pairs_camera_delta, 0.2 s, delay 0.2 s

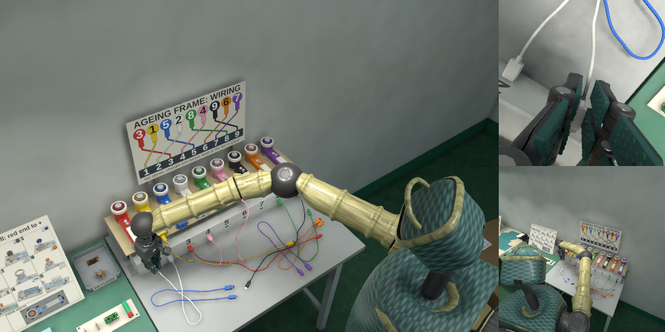R -347 357 1603, -3 72 69, -61 54 -58, 12. Camera 1464, 2 -73 -68

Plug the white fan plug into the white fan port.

position x=+40 y=-38 z=-31 rotation rx=-0.5 ry=+3.6 rz=+3.0 grip=-12
